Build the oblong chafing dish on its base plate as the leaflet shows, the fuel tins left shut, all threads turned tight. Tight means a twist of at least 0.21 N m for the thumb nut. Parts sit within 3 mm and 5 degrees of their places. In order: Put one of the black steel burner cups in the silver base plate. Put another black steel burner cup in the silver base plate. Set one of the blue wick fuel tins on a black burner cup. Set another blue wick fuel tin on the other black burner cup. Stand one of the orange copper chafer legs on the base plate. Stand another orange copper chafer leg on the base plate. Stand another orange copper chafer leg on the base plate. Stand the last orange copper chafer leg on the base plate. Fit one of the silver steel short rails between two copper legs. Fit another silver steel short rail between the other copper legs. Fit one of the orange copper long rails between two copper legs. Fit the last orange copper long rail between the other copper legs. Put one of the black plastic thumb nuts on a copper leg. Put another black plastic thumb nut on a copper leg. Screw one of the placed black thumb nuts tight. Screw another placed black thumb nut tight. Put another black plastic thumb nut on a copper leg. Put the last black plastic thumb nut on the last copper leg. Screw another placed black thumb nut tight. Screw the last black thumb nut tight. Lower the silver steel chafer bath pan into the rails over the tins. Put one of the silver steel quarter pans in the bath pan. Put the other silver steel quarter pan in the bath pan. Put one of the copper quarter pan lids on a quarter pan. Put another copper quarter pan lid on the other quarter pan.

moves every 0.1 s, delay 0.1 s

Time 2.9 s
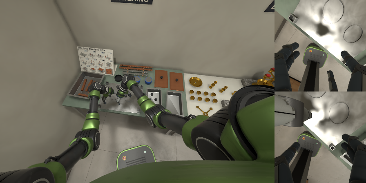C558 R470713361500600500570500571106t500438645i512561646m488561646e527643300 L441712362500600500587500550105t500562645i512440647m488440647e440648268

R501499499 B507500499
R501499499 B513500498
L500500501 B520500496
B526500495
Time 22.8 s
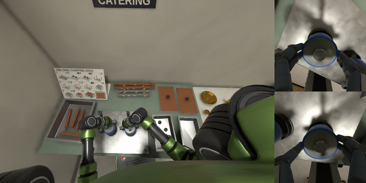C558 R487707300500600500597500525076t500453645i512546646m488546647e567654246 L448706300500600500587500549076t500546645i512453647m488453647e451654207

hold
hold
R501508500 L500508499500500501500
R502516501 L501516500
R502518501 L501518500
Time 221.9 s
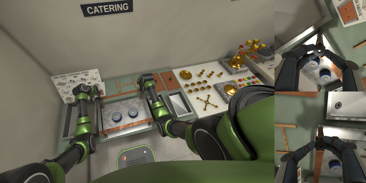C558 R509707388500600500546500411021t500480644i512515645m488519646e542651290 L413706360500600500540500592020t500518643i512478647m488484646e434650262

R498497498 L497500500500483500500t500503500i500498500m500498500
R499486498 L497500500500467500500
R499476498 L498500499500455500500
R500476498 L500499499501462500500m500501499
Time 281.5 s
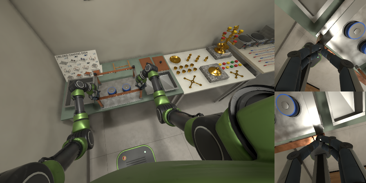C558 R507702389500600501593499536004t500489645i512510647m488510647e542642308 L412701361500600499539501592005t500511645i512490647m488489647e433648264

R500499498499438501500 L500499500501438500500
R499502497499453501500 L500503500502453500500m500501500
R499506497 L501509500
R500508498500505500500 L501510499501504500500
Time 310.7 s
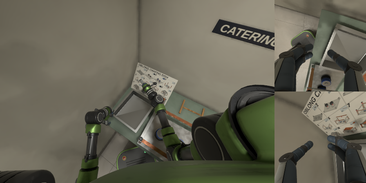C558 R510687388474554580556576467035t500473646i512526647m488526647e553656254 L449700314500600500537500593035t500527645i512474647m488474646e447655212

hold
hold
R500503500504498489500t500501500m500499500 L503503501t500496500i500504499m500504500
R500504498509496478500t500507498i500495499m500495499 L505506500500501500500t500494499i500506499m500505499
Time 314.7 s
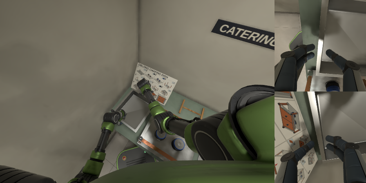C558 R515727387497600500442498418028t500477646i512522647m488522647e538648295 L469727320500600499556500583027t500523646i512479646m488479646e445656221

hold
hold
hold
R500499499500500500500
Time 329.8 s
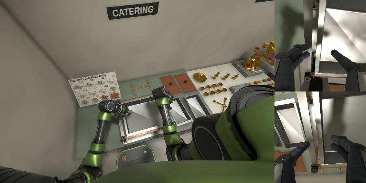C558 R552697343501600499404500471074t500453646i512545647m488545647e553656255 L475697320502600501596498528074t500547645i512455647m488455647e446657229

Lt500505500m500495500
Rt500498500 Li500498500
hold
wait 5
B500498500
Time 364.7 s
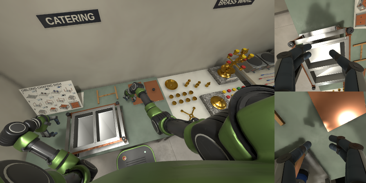C558 R482729370500600500599500489044t500469645i512530647m488530647e536649293 L372675289500600502505498600044t500531646i512470647m488470647e440656232

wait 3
B503499498
B511498491
B522496481
B532493472
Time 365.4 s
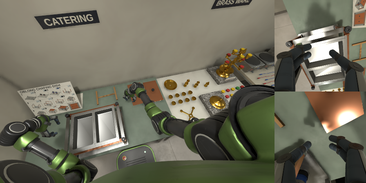C557 R482728372500600500599500489044t500469645i512530647m488530647e536649296 L372675290500600503505497600044t500531646i512470647m488470647e440656235

B541491466
B547490461
B549489458
B548489459
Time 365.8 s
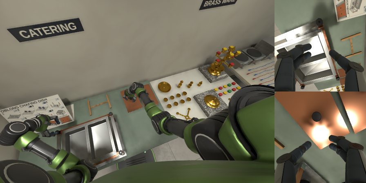C558 R483729370500600499599500489044t500469645i512530647m488530647e536649290 L373676289500600502505498600044t500531646i512470647m488470647e441656227

B544490462
B538491467
B529493475
B518496484
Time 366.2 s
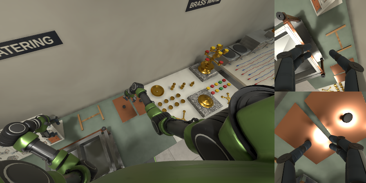C558 R482729368500600499599500489044t500469645i512530647m488530647e536649290 L372675287500600502505498600044t500531646i512470647m488470647e441656229

hold
hold
hold
hold
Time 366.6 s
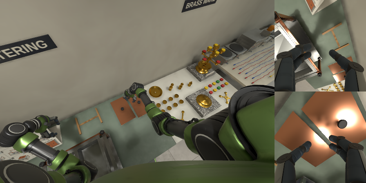C558 R482728369500600500599500489044t500469645i512530647m488530647e537649293 L372675288500600503505497600044t500531646i512470647m488470647e441656232

hold
hold
hold
hold
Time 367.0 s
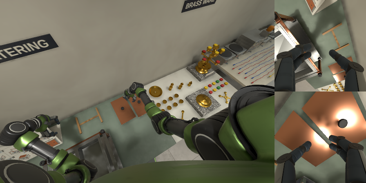C558 R482729370500600500599500489044t500469645i512530647m488530647e536649293 L372676289500600502505498600044t500531646i512470647m488470647e440656231

hold
hold
hold
hold
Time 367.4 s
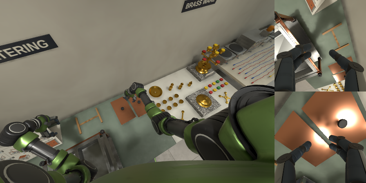C558 R482729370500600500599500489044t500469645i512530647m488530647e536649293 L372675289500600503505497600044t500531646i512470647m488470647e440656233

hold
R504501501 L515508510500502500500
R508501501500501500500 L530518520500505500500
R512502501 L548529531500511500500
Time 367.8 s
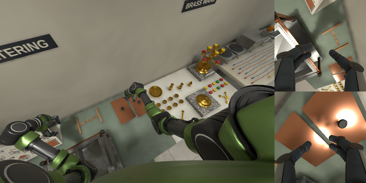C558 R483729370500600500599500489044t500469645i512530647m488530647e537649293 L376678291500600502506498600044t500531646i512470647m488470647e443656231

R515503501500502500500 L559536539500516500500
R516504502500503500500 L566541544500520500500
R516505503500503500500 L568544547500522499500
R516505504500504500500 L569544548500523499500
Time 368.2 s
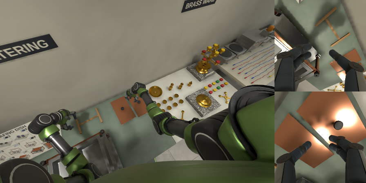C558 R488731371500600499599500486044t500469645i512530647m488530647e538649293 L397692308501600501529499596044t500531646i512470647m488470647e447657228

R516505504500504500500 L570545548500523499500
R516504503500504500500 L570544548500523500500
R517504503501504500500 L570544548501522500500
R517504503501504500500 L570543548501522500500
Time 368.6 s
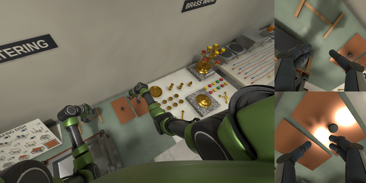C558 R493732373500600500598500481044t500469645i512530647m488530647e540650293 L419707324501600500552500585044t500531646i512470647m488470647e446657230

R516504503500505500500 L571543548501523500500
R516504503500505500500 L571543548501523500500
R516505503500504500500 L571543548501523500500
R516505503500503500500 L571543548501523500500
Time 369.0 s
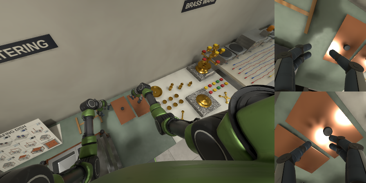C558 R497734374500600500597500477044t500469645i512530647m488530647e541650292 L438719338500600499570500572044t500531646i512470647m488470647e444656241

R516504503500503500500 L570542547501521500500
R514503502 L564537542501517500500
R512503501 L555531536501513499500
R508502500500501500500 L537520524
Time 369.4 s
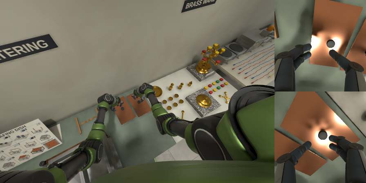C558 R502735375500600500597500474044t500469645i512530647m488530647e542650292 L460733354499600499584501554044t500531646i512470647m488470647e446651260

hold
R501499499
hold
L500499499500500500500
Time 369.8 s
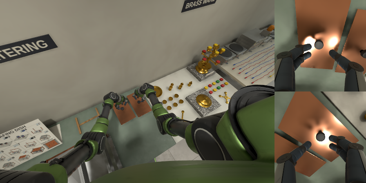C558 R503736375500600499596500474044t500469645i512530647m488530647e543650292 L464735356500600500585500553044t500531646i512470647m488470647e447649265

hold
hold
hold
hold
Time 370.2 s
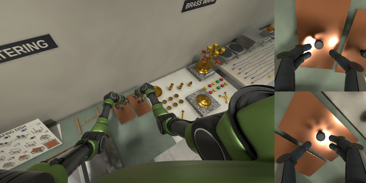C558 R503736375500600499596500474044t500469645i512530647m488530647e543650292 L464735356500600500585500553044t500531646i512470647m488470647e447649266

hold
L498499499
R499499498
hold
hold
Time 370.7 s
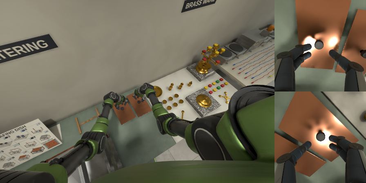C558 R503735375500600499596500474044t500469645i512530647m488530647e543650292 L463735356500600500585500553044t500531646i512470647m488470647e447649266

hold
R500511498 L500511498
R499522498 L500522497
R499529498 L500529497
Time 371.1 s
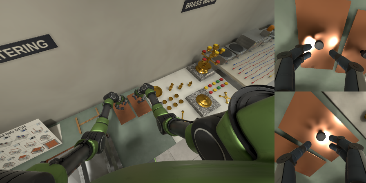C558 R503737375500600499596500473044t500469645i512530647m488530647e542649294 L463737356500600500585500553044t500531646i512470647m488470647e447648267

R500528499501500499500 L500528497
R500522499 L500522498
R501516498 L500516498
L500508498501500500500
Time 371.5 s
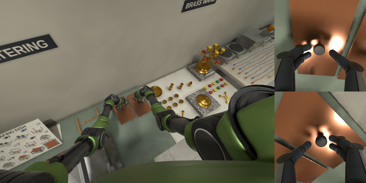C558 R503747375500600500596500474044t500469645i512530647m488530647e541647298 L463746356500600499585500553044t500531646i512470647m488470647e447646272

R500503498
hold
hold
hold
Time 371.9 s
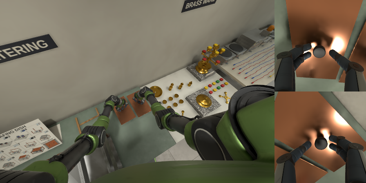C558 R503748375500600500596500474044t500469645i512530647m488530647e540647299 L463747356500600500585500553044t500531646i512470647m488470647e447646272

Rt500504500i500495500m500496500 Lt500496500i500504500m500504500
Rt500505500m500495500 Lt500495500i500505500m500505500
Ri500495500m500495500 L500499499t500495500i500505500m500505500
Rt500505500i500495500m500495500 Lt500495500i500505500m500505500
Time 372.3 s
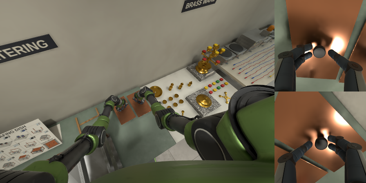C558 R503748375500600500596500474035t500473645i512525647m488526647e540647298 L463747355500600500585500553035t500527646i512474647m488474647e447646272

Rt500505500i500495500m500495500 Lt500495500i500505500m500505500
Rt500505500i500495500m500495500 Lt500495500i500505500m500505500
Rt500505500i500494500m500495500 Lt500495500i500505500m500505500
Rt500505500i500500499m500495500 Lt500495500i500502500m500505500
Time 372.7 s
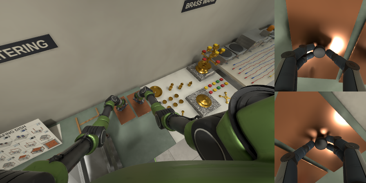C558 R503748375500600500596500473026t500478645i512521647m488521647e540647299 L463747356500600500585500553026t500521646i512479647m488479647e447646272

Rt500501500i500498500m500499500 Lt500499500m500501500
Rt500512495i500489496m500491496 Lt500488495i500510496m500510496
Rt500523489i500480492m500482492 Lt500477488i500519492m500519492
Ri500481493m500482493 Lt500469483i500526489m500526489
R500497499 L500496499
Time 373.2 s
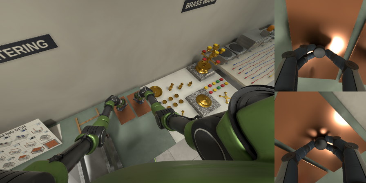C558 R503748374501600500596500473021t500481644i512519646m488519646e540647298 L463747355500600500585500553021t500518644i512481646m488480646e447646272

R500487499t500521491 L500483499
R501475499 L499467498500501500500t500472485
R504464500i500481493 L497449492m500525489
R509458500 L495436485
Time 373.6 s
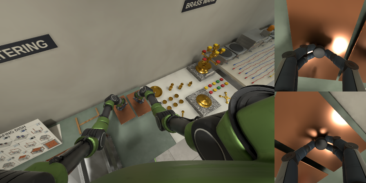C558 R503742374500600500596500474021t500481644i512520646m488519646e542649294 L463739355500600500585500552020t500518644i512480646m488480646e447649266

R515457501t500523489i500479492m500480492 L492431477
R521457503t500526487i500476490m500478491 L490430472500501500500
R527460505500499500500t500529485i500474489m500475489 L487432467500502500500
R534463507 L485434464500504500500
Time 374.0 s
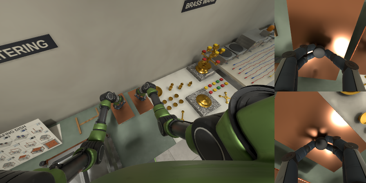C558 R509729376500600500596500474021t500481644i512520646m488519646e545651290 L460718347500600500586500551020t500518644i512480646m488480646e446654252

R542467510500497500500 L483436461500506500500
R549471512500496500500 L480439459499509500500
R557476514500494500500 L475445456499513500500
R562480516500493500500 L470452454499516500500
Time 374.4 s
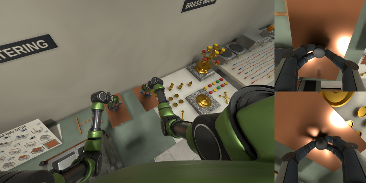C558 R526719381500600500598500479021t500481644i512519646m488519646e549651291 L453696333500600500591500542020t500518644i512480646m488480646e445656241

R562484516500493500500 L467463456499516500500
R555487514500494500500 L469472462500514500500
R538491509 L477483474
L487491486
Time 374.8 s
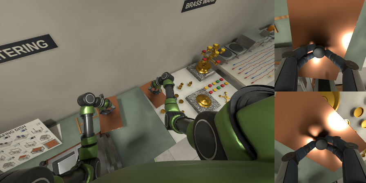C558 R542715386499600501599501485021t500481644i512519646m488519646e554648297 L444688321500600501596500529020t500518644i512480646m488480646e445656235

L495497494499502500500
hold
R500498499500500499500
Lt500473486i500525489m500526488
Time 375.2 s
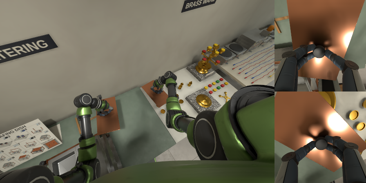C558 R544715386500600500599500485021t500481644i512519646m488519646e555648298 L444688321500600500596500528020t500518644i512480646m488480646e445656234

hold
hold
hold
L499499498
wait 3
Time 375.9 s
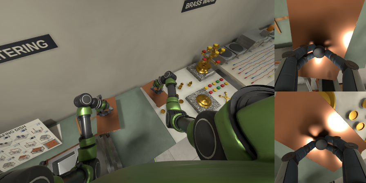C558 R543715386500600500599500485021t500481644i512519646m488519646e555648298 L444688321500600500596500528020t500518644i512480646m488480646e445656234

hold
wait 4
B498502501
B492507505
B484514510
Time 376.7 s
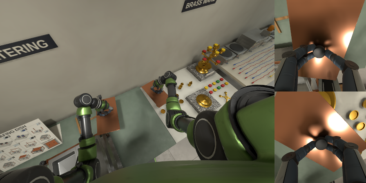C558 R543716385500600500599500485021t500481644i512519646m488519646e555648296 L443688319500600499596500528020t500518644i512480646m488480646e444656234

B476521515
L497497493501500500500 B468528520
B461533524
L498498496t500473487 B456537526
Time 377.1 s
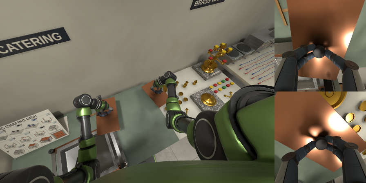C558 R543715385500600500599500485021t500481644i512519646m488519646e557648298 L444688319500600500596500528020t500518644i512480646m488480646e446656236

B453540528
B451542530
B450542531
B451541530
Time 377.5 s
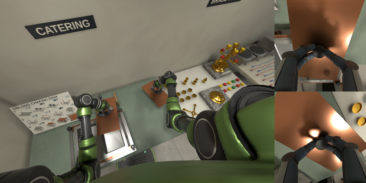C558 R544715386500600500599500485021t500481644i512519646m488519646e558648300 L444688320500600500596500528020t500518644i512480646m488480646e447656238

Rt500528486 B454538528
B458535526
B463531523
B470526519
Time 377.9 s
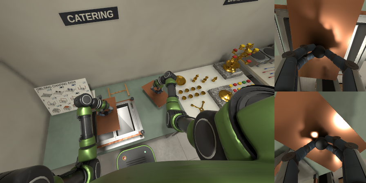C558 R544715387500600500599500485021t500481644i512519646m488519646e557648301 L444688321500600500596500528020t500518644i512480646m488480646e447656238

B478520514
B486513509
B494505503
hold
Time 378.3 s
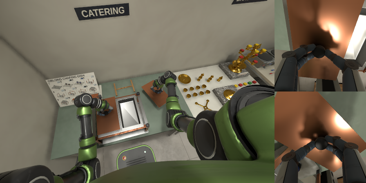C558 R544715388501600501599500485021t500481644i512519646m488519646e556648300 L444688322500600500596500528020t500518644i512480646m488480646e446656236

hold
hold
hold
hold
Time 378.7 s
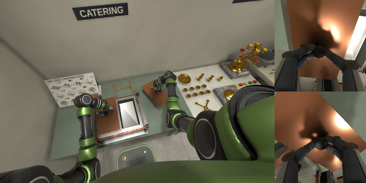C558 R543715386500600500599500485021t500481644i512519646m488519646e554648297 L444688320500600500596500528020t500518644i512480646m488480646e444656233

hold
hold
hold
hold
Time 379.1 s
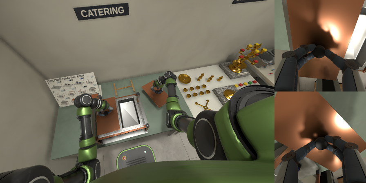C558 R544715387500600500599500485021t500481644i512519646m488519646e555648298 L444688321500600500596500528020t500518644i512480646m488480646e445656235

Lt500474488i500526489m500527488
hold
hold
L498510499500500502500
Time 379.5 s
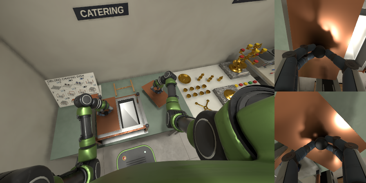C558 R543715386500600500599500485021t500481644i512519646m488519646e555648297 L444688320500600500596500528020t500519644i512481646m488481646e445656234

L497522500499501504500
L498531501
L499531500
L499525499
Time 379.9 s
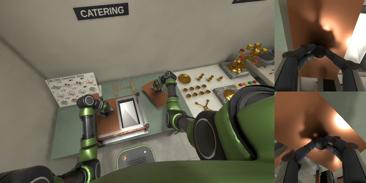C558 R543715386500600500599500485021t500481644i512519646m488519646e555648298 L443696321497600499596504527020t500519644i512481646m488481646e445656234

L499517498
L499510498
L500507499
L500504499
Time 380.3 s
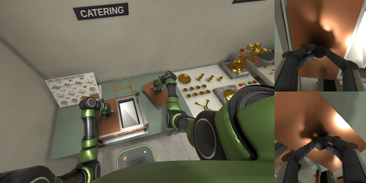C558 R543715386500600500599500485021t500481644i512519646m488519646e555648298 L443702321496600499596504527020t500519644i512481646m488481646e445656233

hold
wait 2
L500500498t500486495i500513496m500514495
Rt500527487i500473488 Lt500501500i500501500m500501500
Lt500502500i500499500m500499500
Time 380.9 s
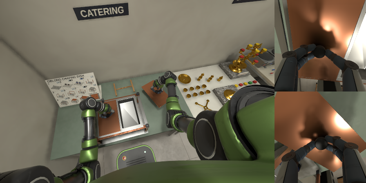C558 R543715386500600500599500485021t500481644i512519646m488519646e555648298 L443702321497600499596504527022t500520645i512480647m488480647e445656233

Lt500502500i500497500m500497500
Lt500503500i500496500m500496500
Lt500508500i500492500m500492500
Lt500509501i500492500m500492500
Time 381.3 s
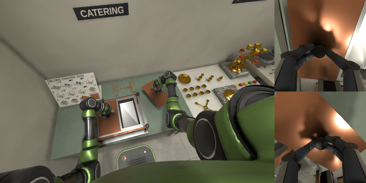C558 R543715386500600500599500485021t500481644i512519646m488519646e555648298 L443702321496600499596504527031t500524645i512476647m488476647e445656233

hold
hold
Lm500499500
R499495498 L500493499
R497490495 L499481499
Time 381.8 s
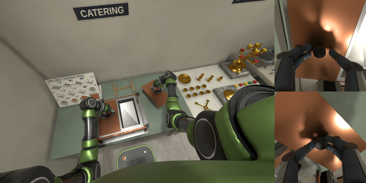C558 R543715386500600500599500485021t500481644i512519646m488519646e555648298 L443702321496600499596504527044t500531646i512470647m488470647e445656233

R490477489500503500500 L499477499
R481459478500508499500 L499482499
R471445468500512499500
R462440460500515498500
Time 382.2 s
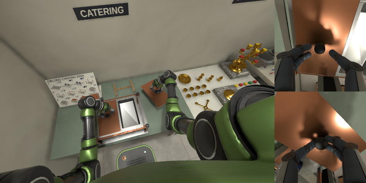C558 R540707382501600500598499480021t500481644i512519646m488519646e553651290 L443696321496600499596504527044t500531646i512470647m488470647e445656233

R453445455500516498500
R446453452500516499500
R441463451500515499500
R438473449499513500500
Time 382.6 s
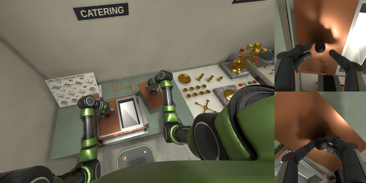C558 R523689367503600500592497461021t500481644i512519646m488519646e550655277 L443696321496600499596504527044t500531646i512470647m488470647e445656234

R435484448499510500500
R434494447499507500500
R434504447500505500500
R435513448
